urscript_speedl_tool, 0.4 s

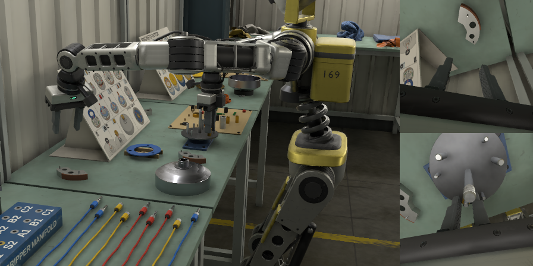R 46 503 1611, 0 100 0, 43 0 90, 20. L -344 423 1332, -19 94 28, -81 0 -58, 48. Base. Camera 560, 1 31 95, 100 -3 0

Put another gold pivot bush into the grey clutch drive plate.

speedl(in_tool([0.001, 0.012, -0.066, 0.00, 0.00, 0.00]), a=5) # right
rq_move(209) # right
speedl(in_tool([0.000, 0.000, 0.000, 0.00, 0.00, 0.00]), a=5) # left
rq_move(144) # left
set_base([0.000, 0.000, 0.000])
